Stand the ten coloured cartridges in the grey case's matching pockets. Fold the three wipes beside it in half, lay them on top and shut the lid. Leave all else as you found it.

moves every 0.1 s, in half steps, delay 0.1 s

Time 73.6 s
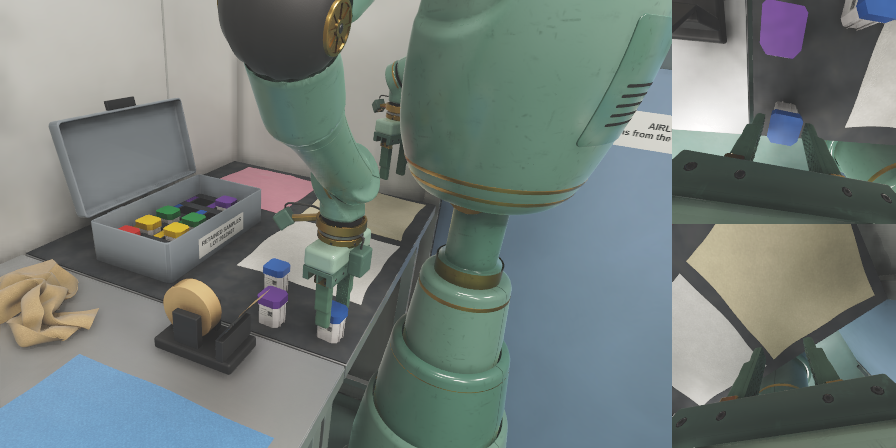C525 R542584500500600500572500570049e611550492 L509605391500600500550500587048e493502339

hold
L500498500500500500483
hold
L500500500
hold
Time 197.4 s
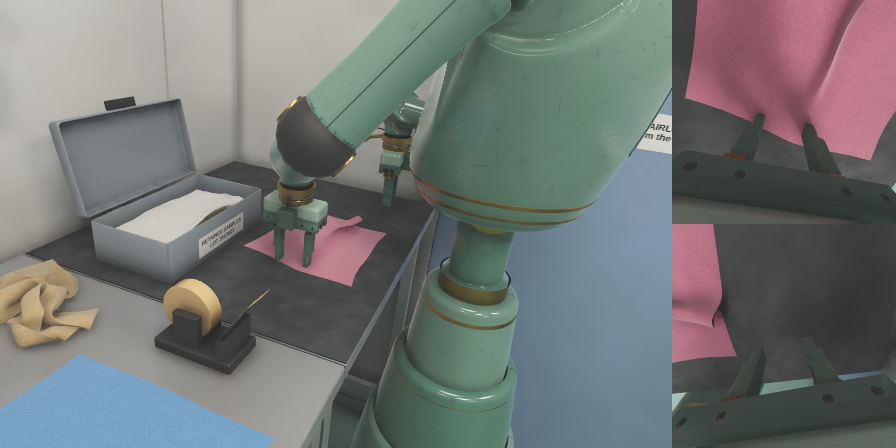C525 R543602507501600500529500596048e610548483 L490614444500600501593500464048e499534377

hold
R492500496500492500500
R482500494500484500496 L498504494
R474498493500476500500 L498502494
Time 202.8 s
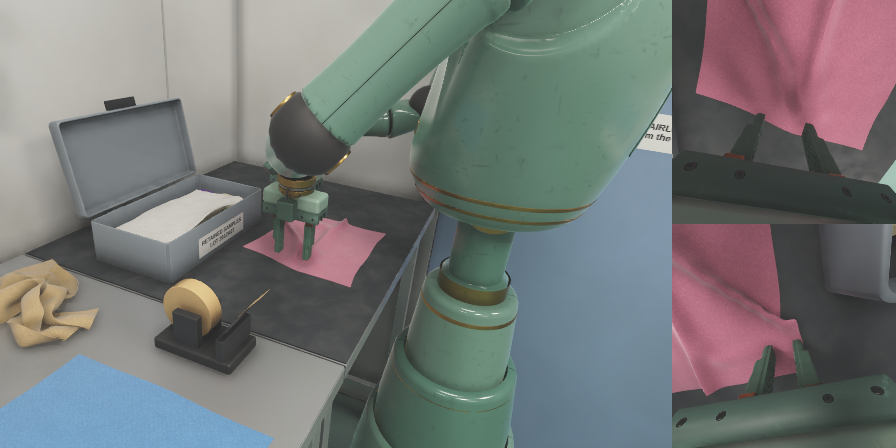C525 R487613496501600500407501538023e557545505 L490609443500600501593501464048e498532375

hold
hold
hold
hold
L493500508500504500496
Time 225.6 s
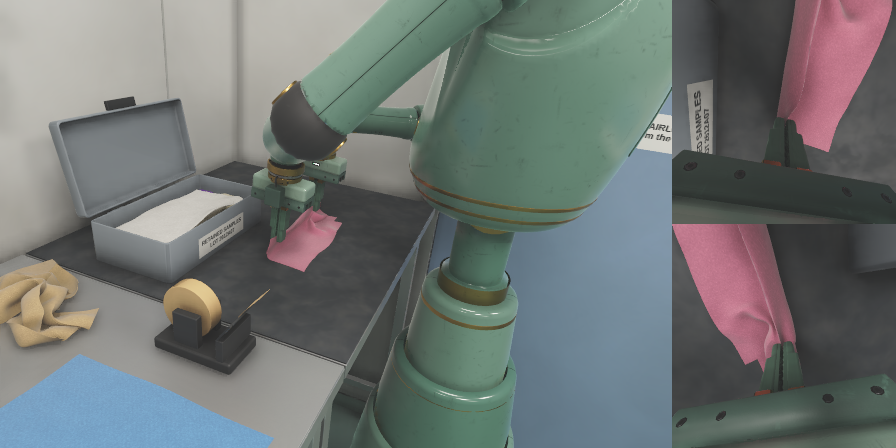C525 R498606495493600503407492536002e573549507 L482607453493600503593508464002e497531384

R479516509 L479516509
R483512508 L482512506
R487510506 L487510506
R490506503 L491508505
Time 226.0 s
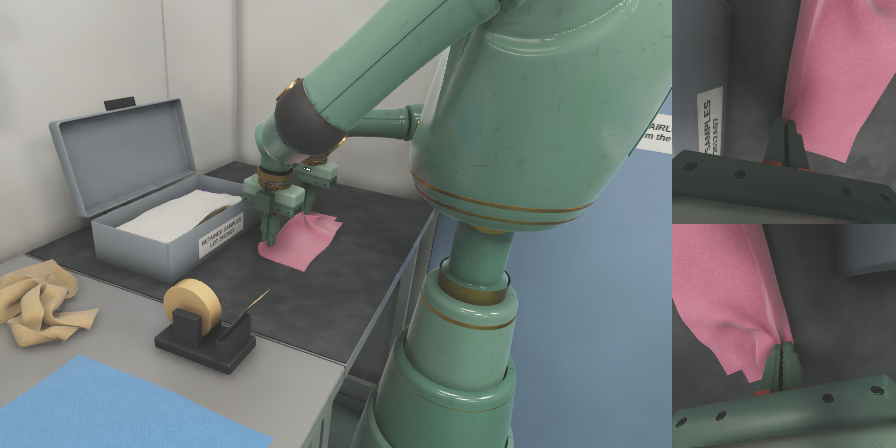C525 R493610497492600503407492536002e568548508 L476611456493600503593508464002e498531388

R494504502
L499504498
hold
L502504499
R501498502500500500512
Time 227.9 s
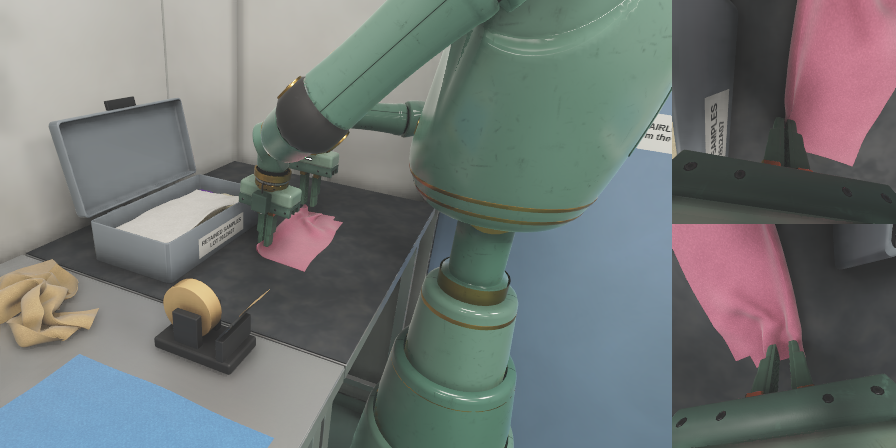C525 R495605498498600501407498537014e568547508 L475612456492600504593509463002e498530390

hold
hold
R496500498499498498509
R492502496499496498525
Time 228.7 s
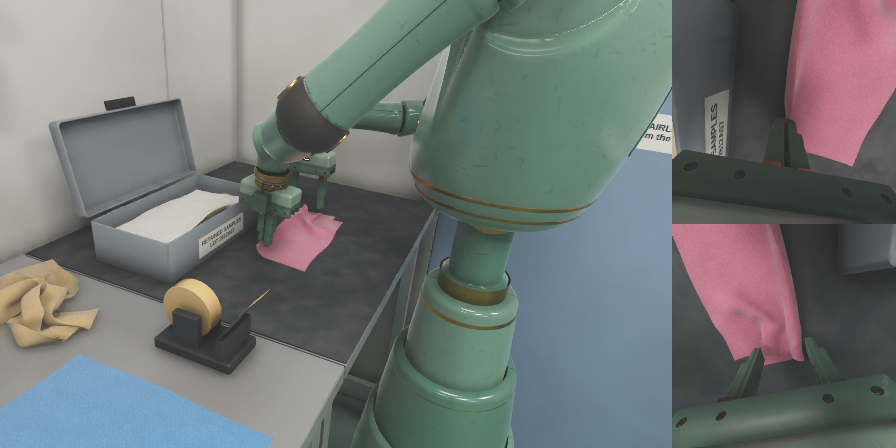C525 R494605498500600500405500532056e565547508 L475612456492600504593509463002e498530390

R489514496
R496518498
R500520500
R503518500
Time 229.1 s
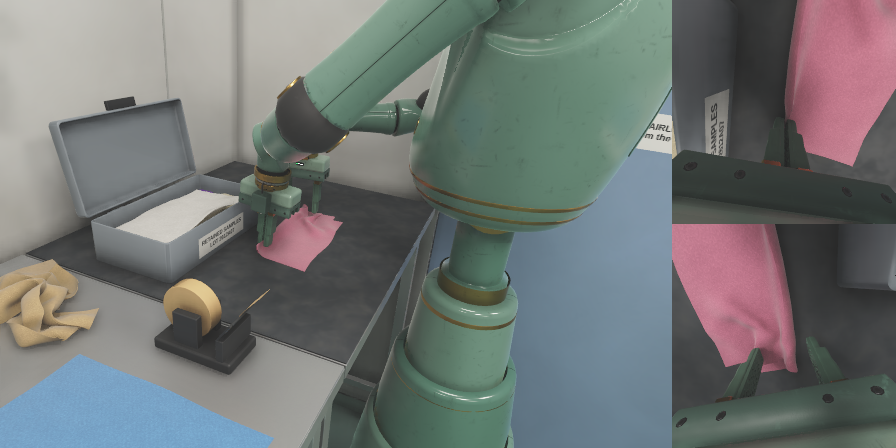C525 R491608497501600500404501527056e562546507 L475612456492600504593509463002e498530390

R503514500
R500508500
R500504500
hold
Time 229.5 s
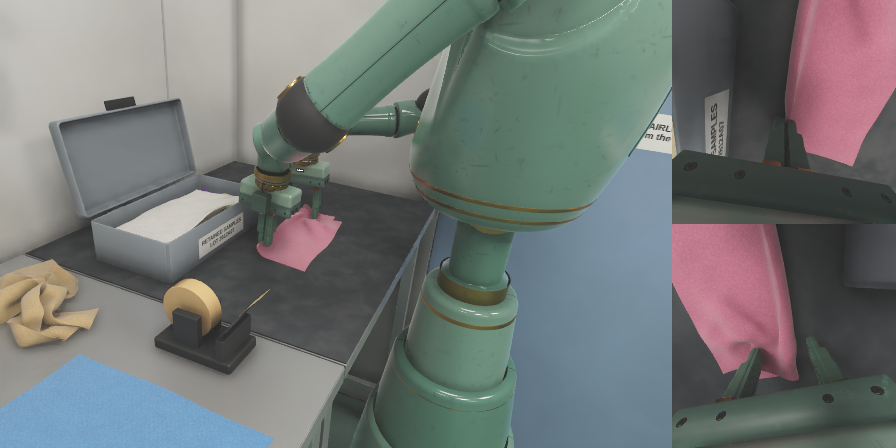C525 R491612497501600500404501527056e561546507 L475612456492600504593509463002e498530390

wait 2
R500500500
R500502500
R500502500
R500502500
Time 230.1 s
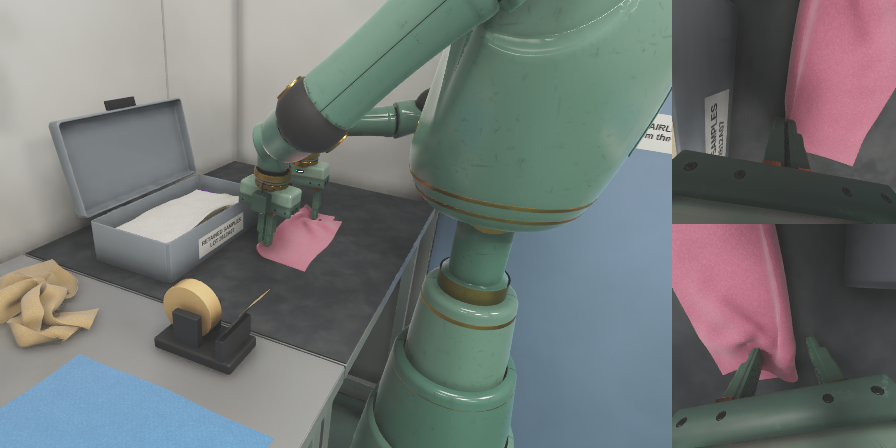C525 R491612497501600500404501527056e561546507 L475612456492600504593509463002e498530390

R500502500
R500502500
R502502499
hold
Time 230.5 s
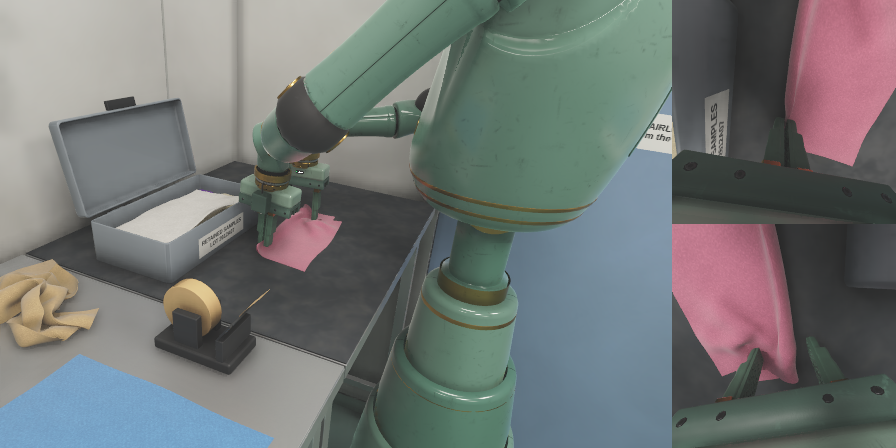C525 R491613497501600500404500527056e561546507 L475612456492600504593509463002e498530390

hold
R500500500
hold
R498500501
R496502501
R493502501
R491502502
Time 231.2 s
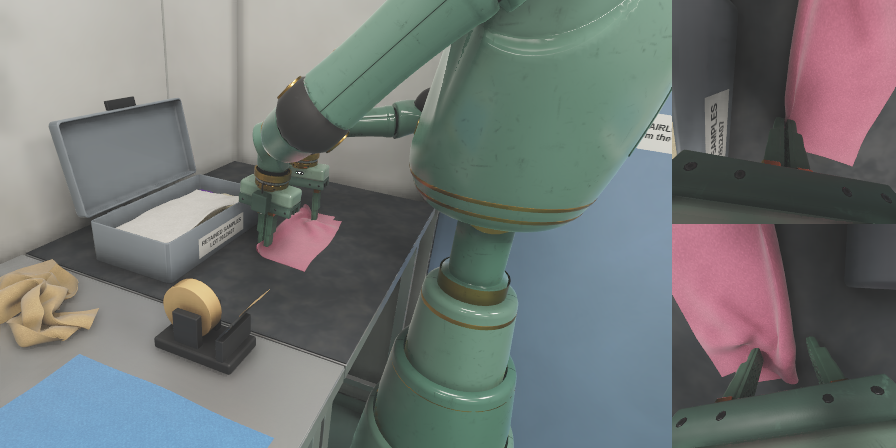C525 R491613497501600500404501527056e561545507 L475612456492600504593509463002e498530390

R488502504
R488502504
R487502503500500503500
R487502503
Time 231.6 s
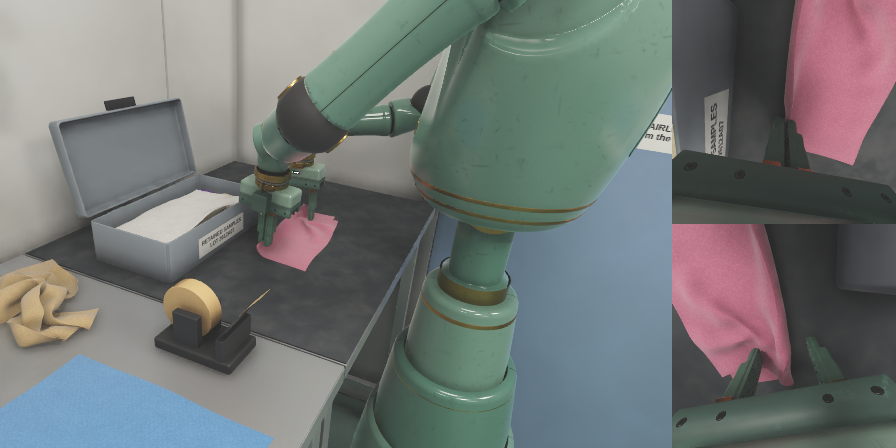C525 R489613498501600500404501527056e558545507 L475612456492600504593509463002e498530390

R491502502
R494502502
R496502501
hold
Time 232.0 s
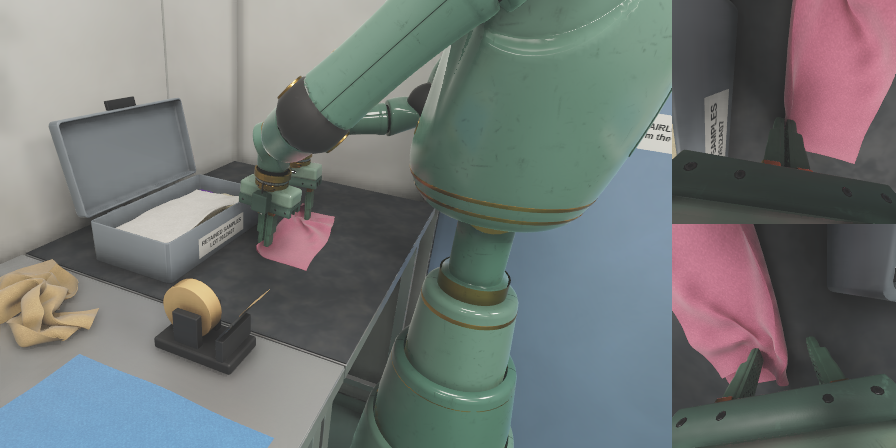C525 R487613498500600500404500527056e557544507 L475612456492600504593509463002e498530390

hold
R498502501
R495502504
R489502506
R488502507
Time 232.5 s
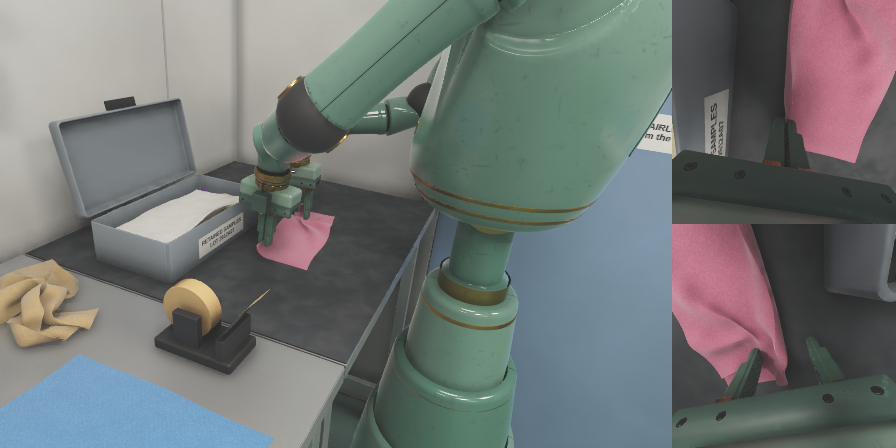C525 R486613498500600500404500527056e556544507 L475612456492600504593509463002e498530390

R489502509501498502494 L503504498
hold
hold
hold
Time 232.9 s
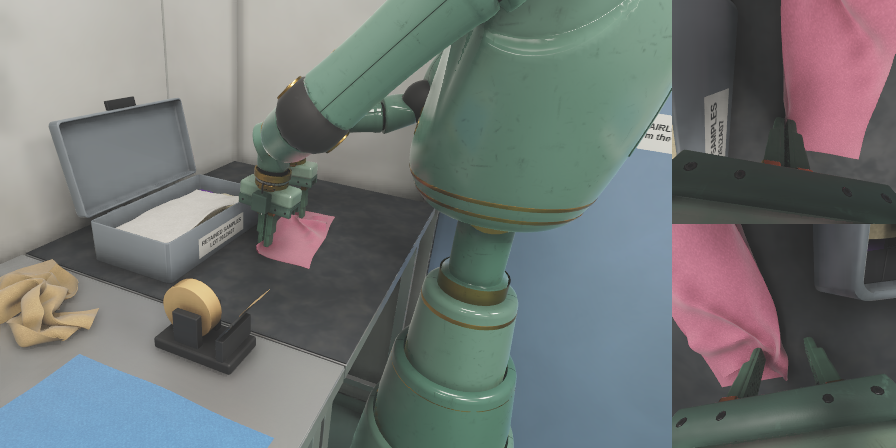C525 R484613500500600500404500527050e554543507 L475612456492600504593509463002e498530390

R498502501500500500493
hold
R500502500500500503494
R501502502
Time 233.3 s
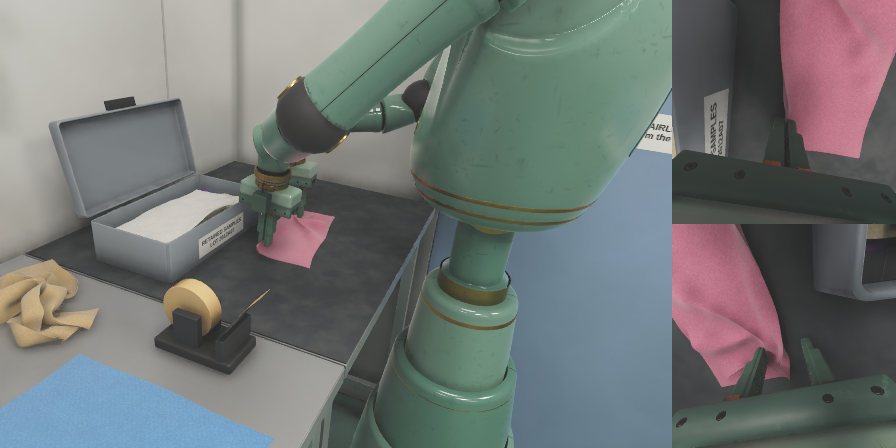C525 R484613500501600500404501527038e554543507 L475612456492600504593509463002e498530390

R501502502500500500493
hold
R498502501501500502494
hold
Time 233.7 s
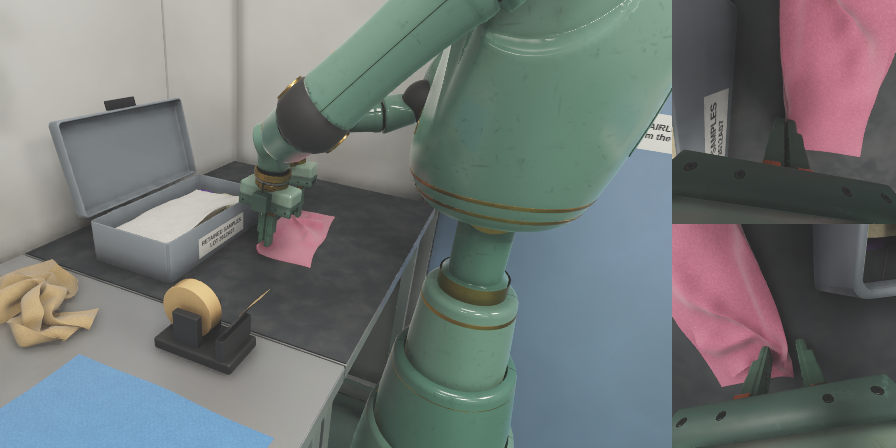C525 R484613500500600500404501527025e554543508 L475612456492600504593509463002e498530390

R500502500500500500494
hold
R500502500501500502497
hold
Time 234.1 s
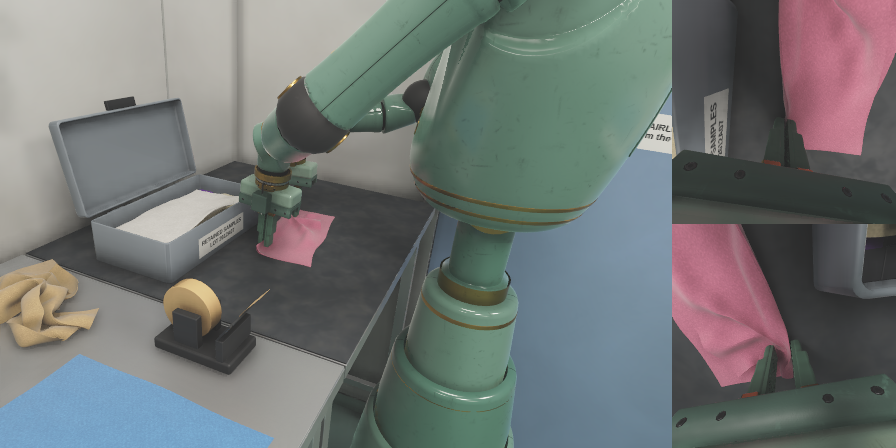C525 R484613500500600500404500527016e554543508 L475612456492600504593509463002e498530390

R500504500500500500495
hold
R500502500
hold
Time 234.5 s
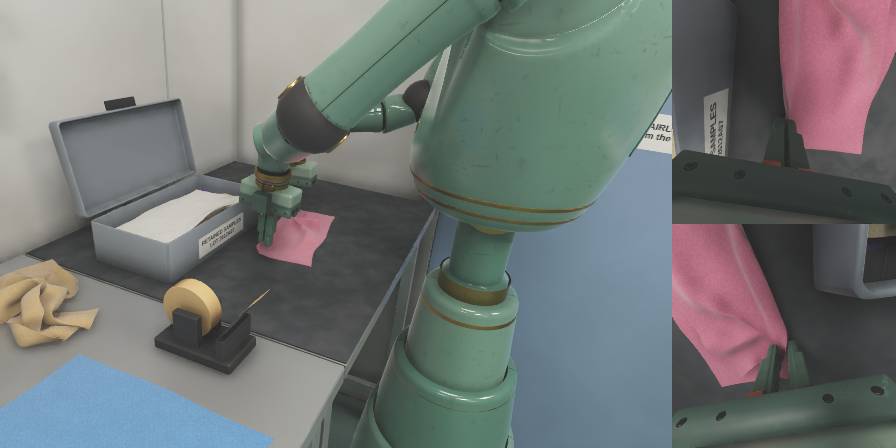C525 R484613500501600500404501527012e554543508 L475612456492600504593509463002e498530390

R501502502501500502494
R501502502501500502494
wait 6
R500504500
hold
R501502502
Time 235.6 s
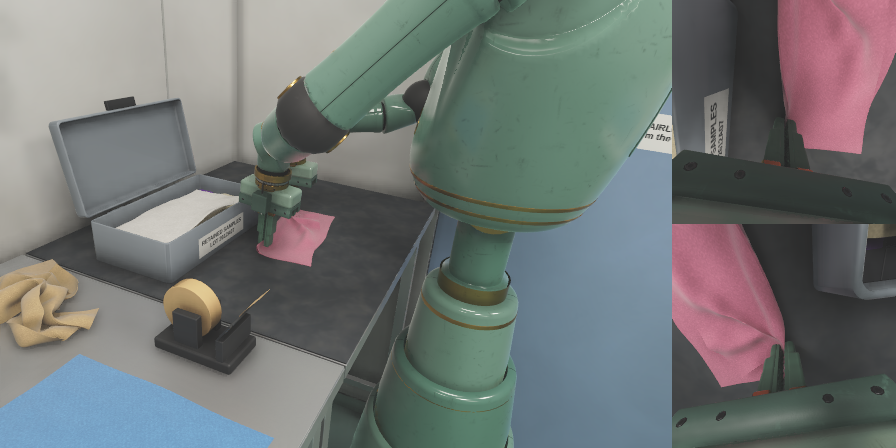C525 R484613500500600500404500527004e554543508 L475612456492600504593509463002e498530390

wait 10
R500504500
hold
R501502502
hold
hold
hold
hold
hold
hold
hold
hold
hold
R500504500
hold
R501502502
hold
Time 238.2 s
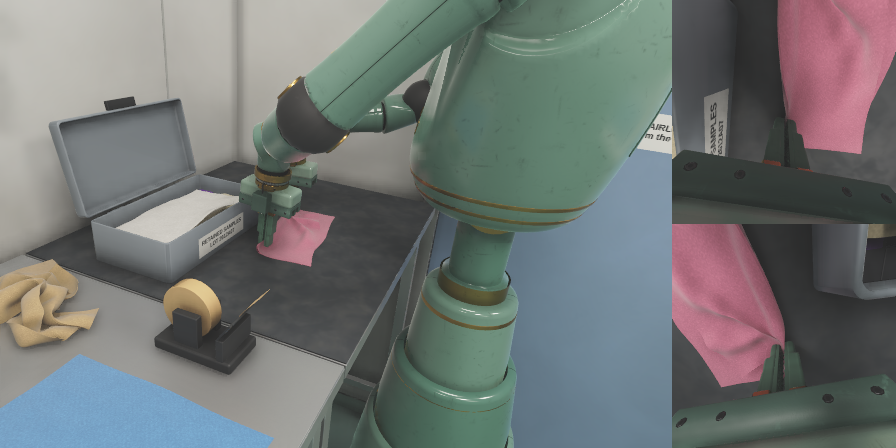C525 R484613500500600500404500527004e554543508 L475612456492600504593509463002e498530390

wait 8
R500504500
hold
R501502502
hold
hold
hold
hold
hold
hold
R502494499 L503496498500498500500
R503484500500500503500 L503488498
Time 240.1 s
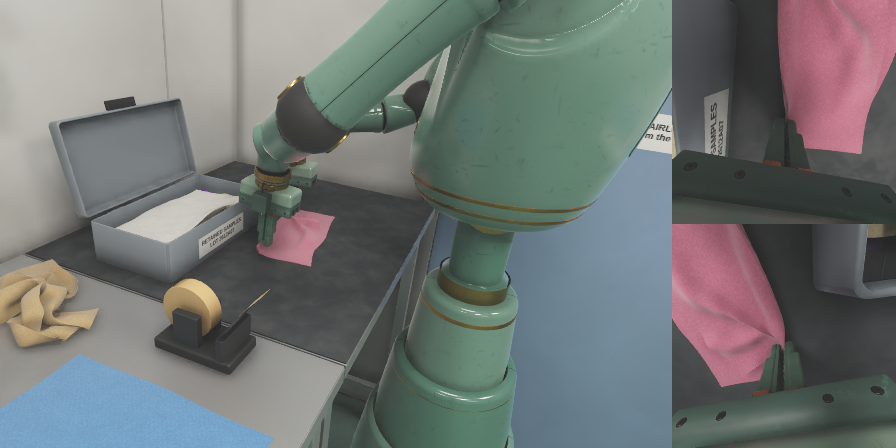C525 R484613500500600500404500527004e554543508 L475612456492600504593509463002e498530390

R503472500499500506500 L500476497500496500500
R506464498501500507500 L499468498498494501500
R506456498502500506500 L499460498498492501500
R506450498502500506500 L498456497500492500500
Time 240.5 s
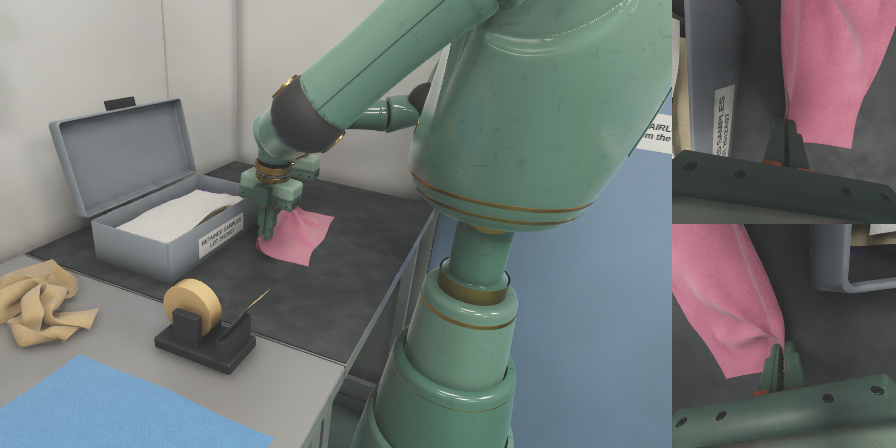C525 R485608500496600500404496527004e558544509 L475607456491600503594509466002e496530388

R505448496503500508500 L496454495500492500500
R506450495503500508500 L496456495498492501500
R507450492503504508500 L495454494501496504500
R507450489502506509500 L495452491503502508500
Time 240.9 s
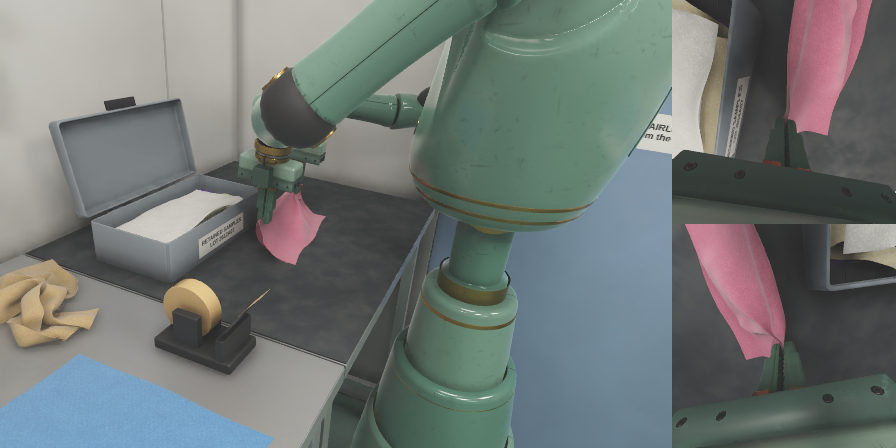C525 R486596499490600502404490527004e562545510 L474597455490599503596510472002e494527385

R507450487502506509500 L497452490502506509500
R506450485505506509500 L496452488502508509500
R506452485505506509500 L494452487502508509500
R505452483503508508500 L494452487503506510500
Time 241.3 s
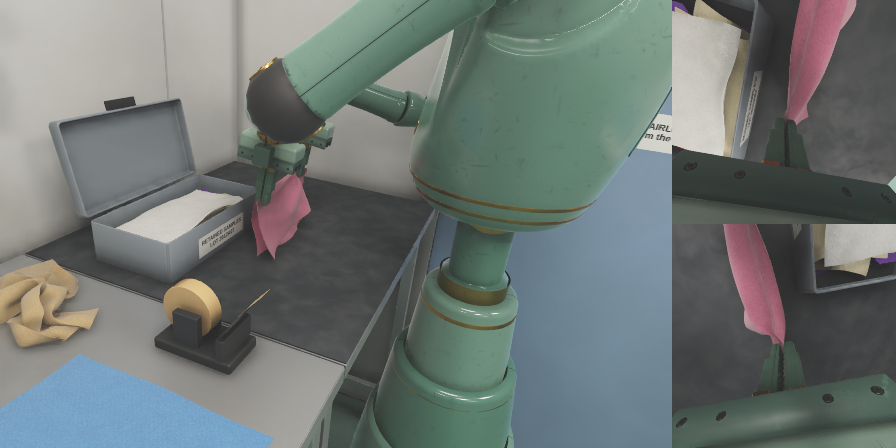C525 R487585496483598505406483531004e566547508 L473587453484599505594517469002e490525379

R505458483503508508500 L496458488502506509500
R504466486503504508500 L497464490502506506500
R505474491501502504500 L498472494501504504500
R503480495500502503500 L499480496501502504500
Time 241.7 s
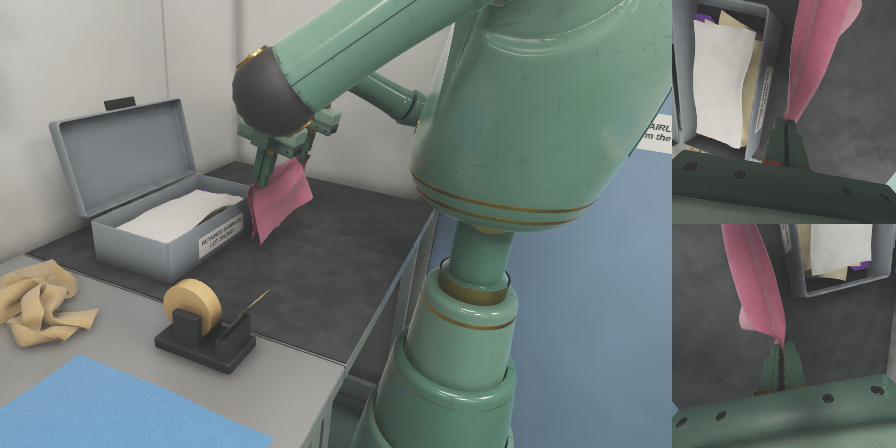C525 R488576493477597508409476535004e567548504 L472577451478597509591524465002e488522374

R500490497501502502500
R500498497501502502495
R502500499500500500500
L500498500
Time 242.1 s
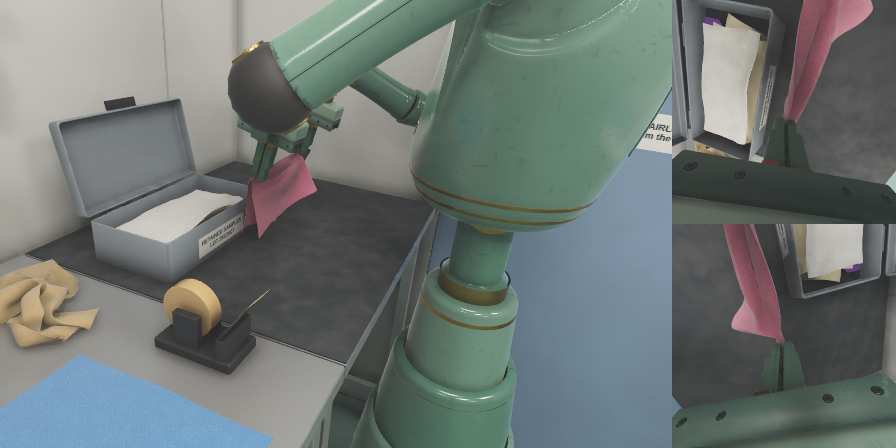C525 R489574492476597509410474536002e567548503 L472575450476597509590526465002e487521373

hold
hold
hold
R500498500
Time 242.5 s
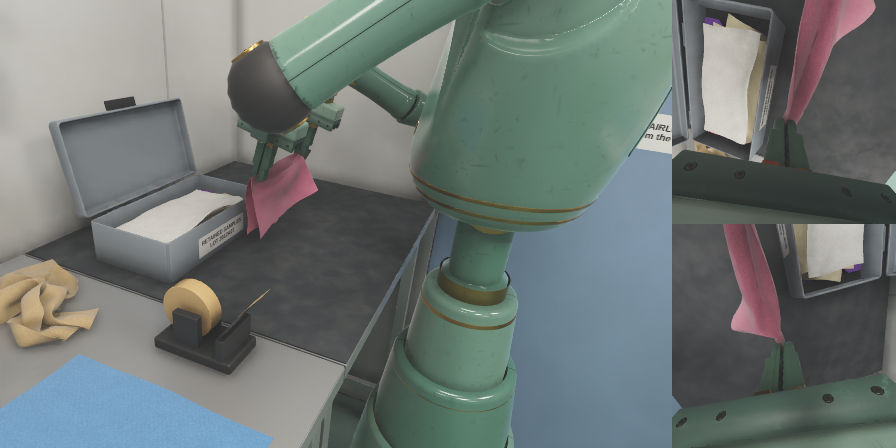C525 R489574492476597509410474536002e567548503 L472575450476597509590525465002e487521373

hold
hold
hold
hold
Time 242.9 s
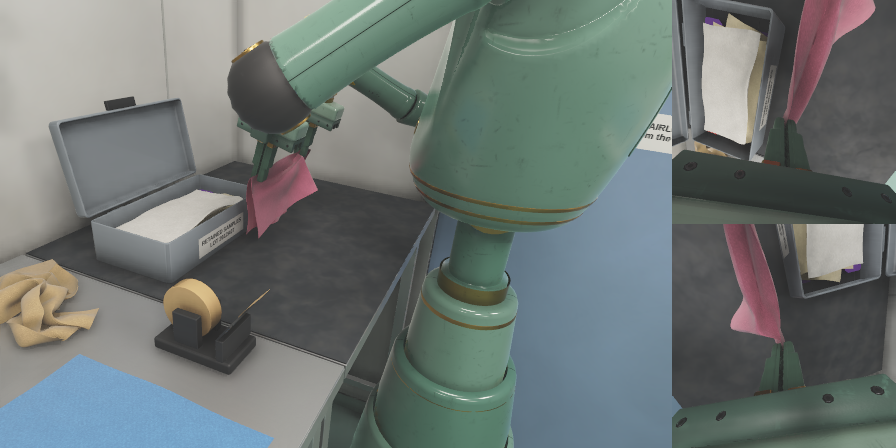C525 R489573492476597509410474536002e567548503 L472575450476597509590525465002e487521373

hold
hold
hold
hold
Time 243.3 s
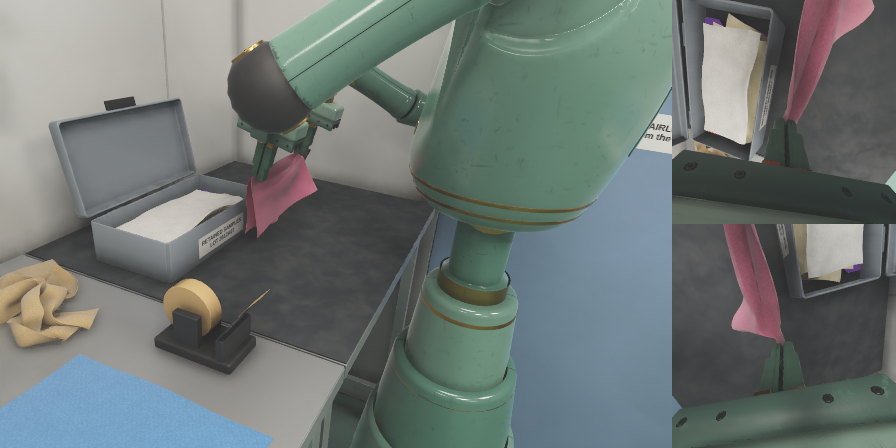C525 R489573492476597509410474536002e567548503 L472575450476597509590525465002e487521373

hold
R496492495503502500500 L498492497501500502500
R493484491506502501500 L493484491501500504500
R489476486510502503500 L489476486501500504500
R485472484512502503500 L485472484502500506500
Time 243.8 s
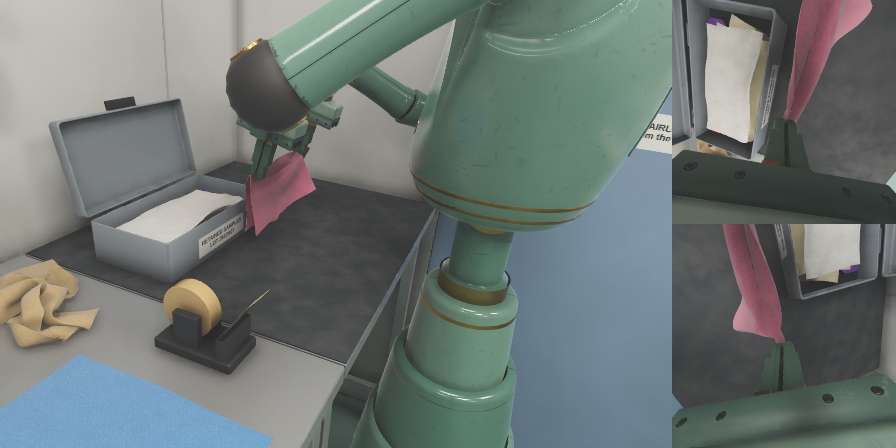C525 R488572491476596511411473536002e565548501 L471573449475596510590527464002e487520372

R481464479512502503500 L482466481503500508500
R479462476514504502500 L479462476503500508500
R475462474515504503500 L474462477503500508500
R470466475517504505500 L469466476502500509500
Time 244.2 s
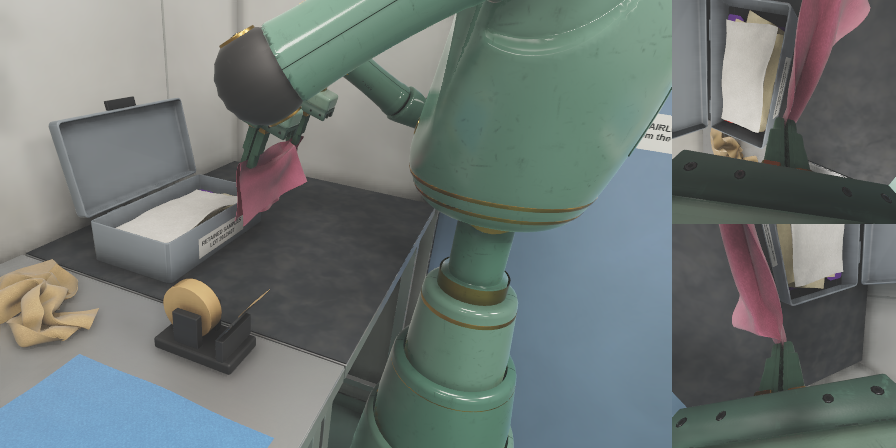C525 R484565487474594520412468535002e559547493 L467566445470595512588532465002e485517366

R464474477517504505500 L464476477502500509500
R459482477514504504500 L460484478503500508500
R454490478511504504500 L454488478503500508500
R454494478511504504500 L451492477503500508500
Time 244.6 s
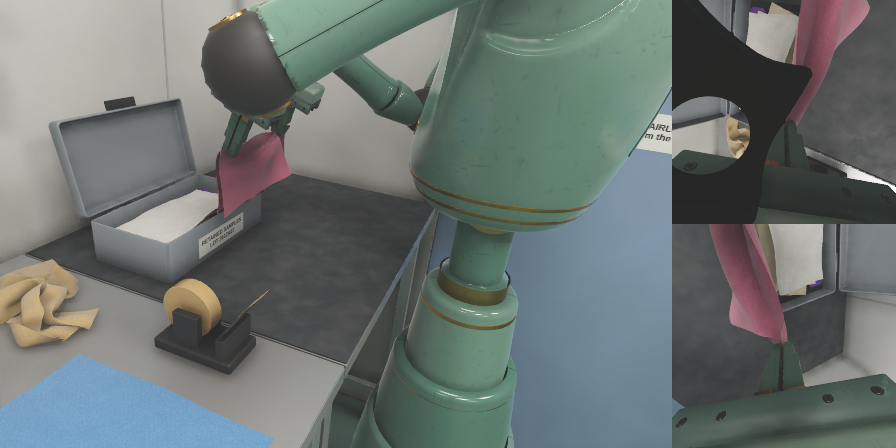C525 R476559482472591532414462534002e551543487 L460560440464592514586538466002e484514361

R455496479512504506500 L453496479503500508500
R457496481511504507500 L454496480503500508500
R459496481508502504500 L459496484502500506500
R465496485507502502500 L465498485502500506500
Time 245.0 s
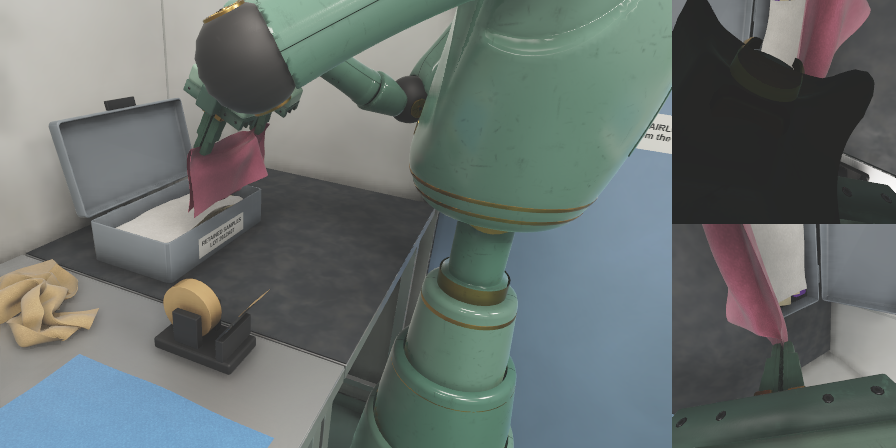C525 R466558477471586541417456533002e542538485 L449559435459590516584544467002e484512356

R474498490505502503500 L476498489502500506500
R483498491502502503500 L484498492
L491496495
hold
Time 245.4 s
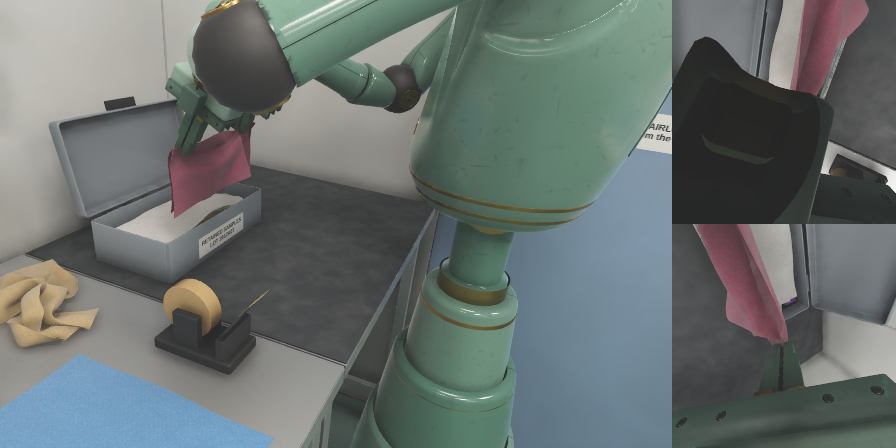C525 R460558475470584545418453533002e536533484 L443559433457588517582547467002e484511353

hold
hold
hold
R500500500501500502500
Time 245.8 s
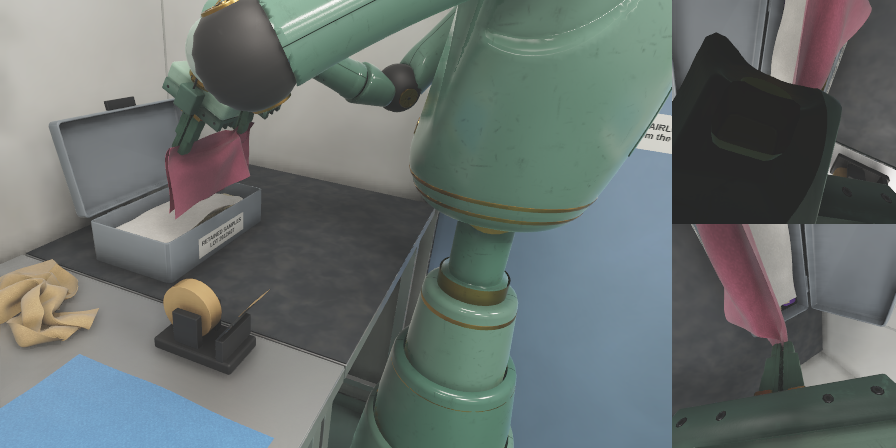C525 R459558475470584545418453533002e536533484 L442558432456588517582547467002e484511353

hold
hold
hold
hold
R492500503 L492500503501500502500
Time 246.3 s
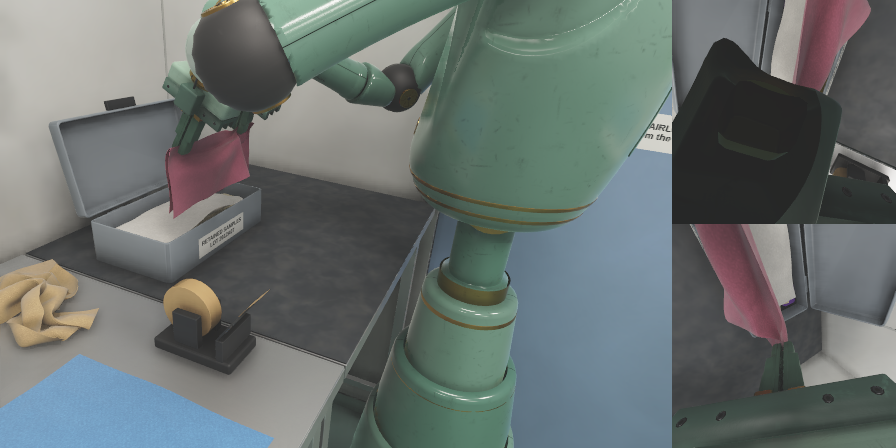C525 R459558475470584546418453533002e536533484 L442558432456588517582547467002e484511353

R485500507501500502500 L483500508501500504500
R476500511501500504500 L476500511501500504500
R468500515502500506500 L468502515501500504500
R461500515502500506500 L461500515502500506500
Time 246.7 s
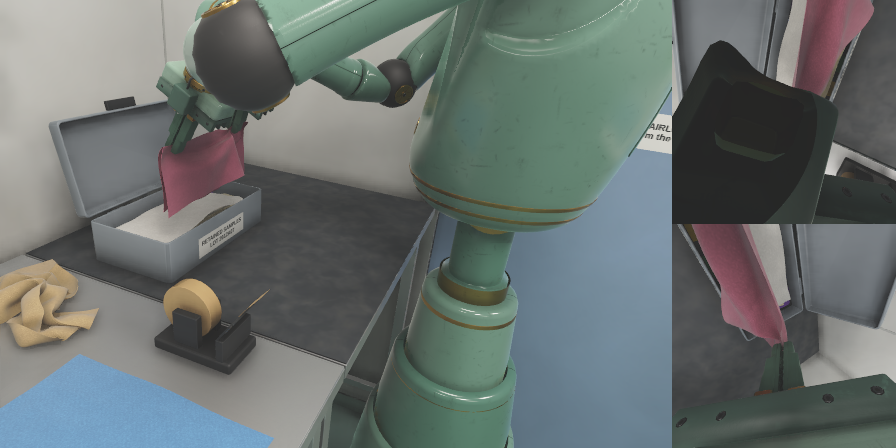C525 R455558476469583547419451532002e534531485 L438559434454587518581549468002e484511355

R457502516502498509500 L457500516503500508500
R454502519502498509500 L454502519503500508500
R455502520503500508500e472468520 L455502520503500508500
R455502520502500509500 L456502519503500508500
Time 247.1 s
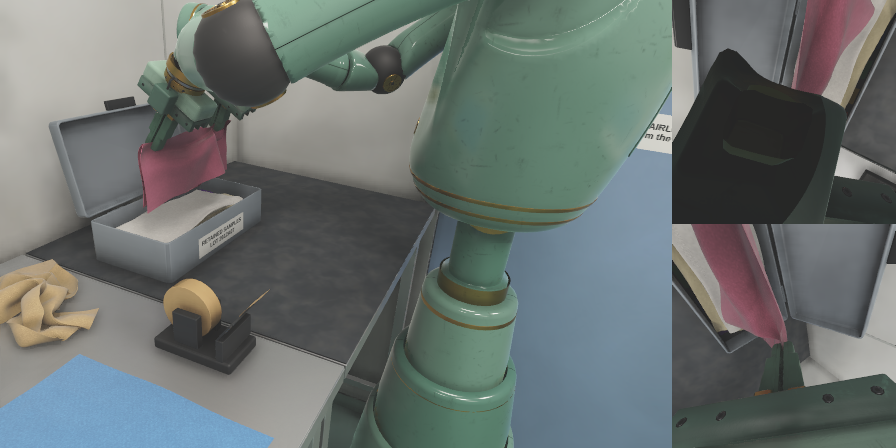C525 R445559480464580548422446531002e528526489 L428559438450585519579553469002e483511360

R455506518502498509500 L455506518503500508500
R457510516502498509500 L455510518505500509500
R457512516502500509500 L457512516505500509500
R463512514502500506500 L464514516502500506500
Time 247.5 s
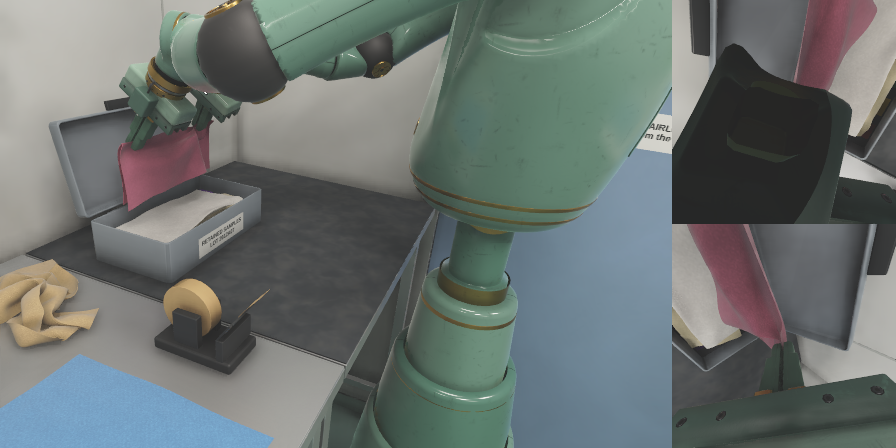C525 R437560484460577550424442530002e522519491 L419561442446582521576558470002e482512366

R472514512501498504500 L472514512502500506500
R479512509501498504500 L479510509
R485506504 L487508506501500504500
R494502502
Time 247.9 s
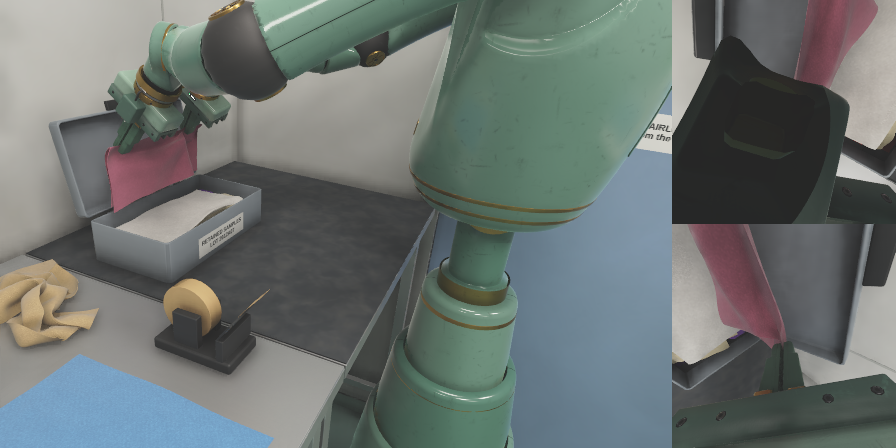C525 R429563487457575551426439529002e519514488 L412564445443579523574561471002e481512371

L500500500
R500500500
hold
hold
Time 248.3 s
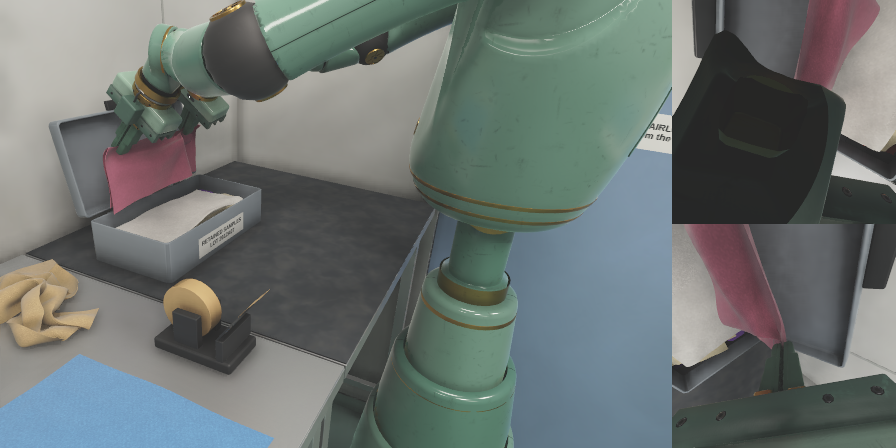C525 R429564487457575550426439529002e518512487 L412564445442579523573562471002e482512372

hold
hold
R503498500
hold
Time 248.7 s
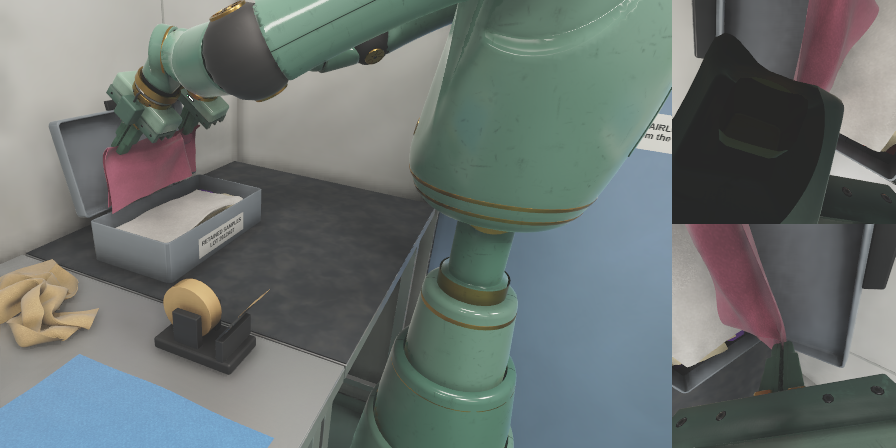C525 R429564487457575550426439529002e518512487 L412564445442579523573562471002e482512372

hold
R502498499
R502498499
hold
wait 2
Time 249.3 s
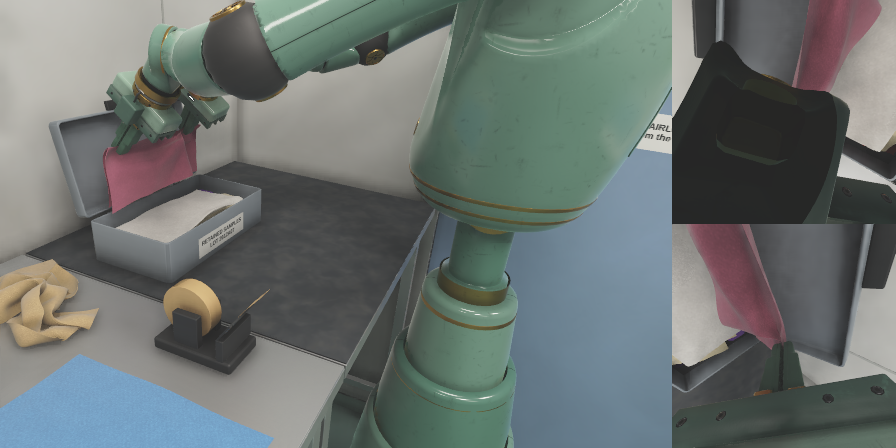C525 R429564487457575550426439529002e518513487 L412564445442579523573562471002e482512372

hold
hold
R500504500e503508498 L500504500
R502518499e508532488 L501518502e508534504
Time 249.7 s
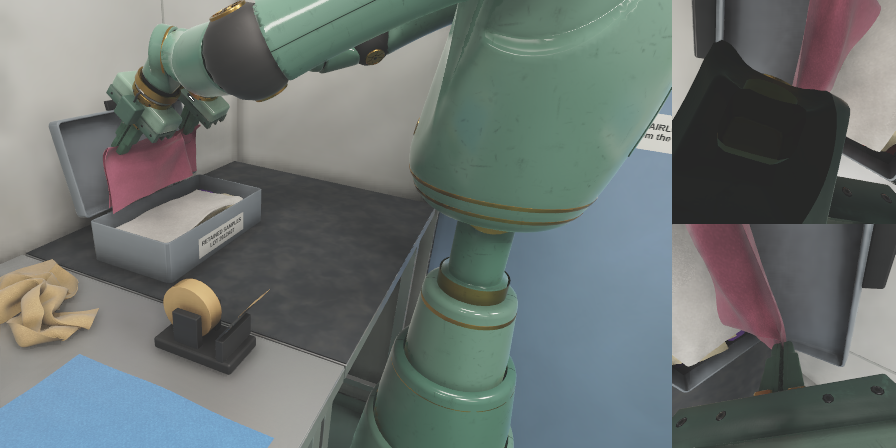C525 R429564487457575550426439529002e518513487 L412564445442579523573562471002e482512372

R502534499e511556481 L501534502e513562507
R502540499e511564479 L502540499e513570507
R500534500501500502500e511556479 L499534498e512562506
R500520497e508536478 L500518500e511544507
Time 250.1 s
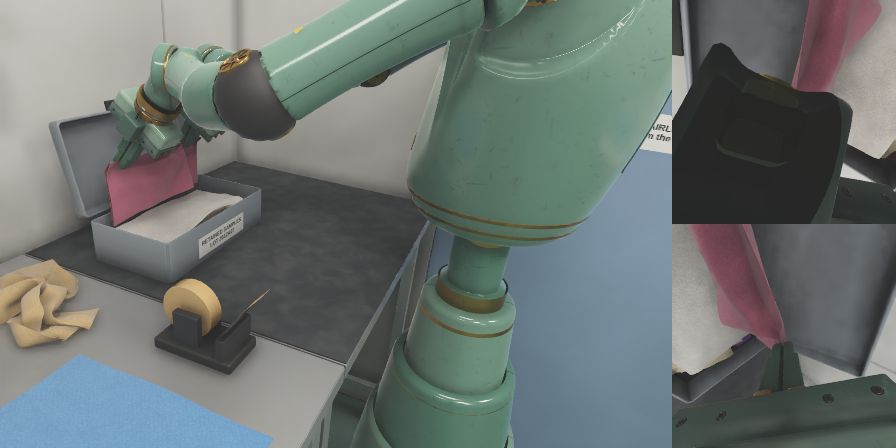C525 R429570487457575550426439529002e520523484 L412571445443579523573562471002e484523373

R502504499e508516484 Le509522505
hold
hold
hold
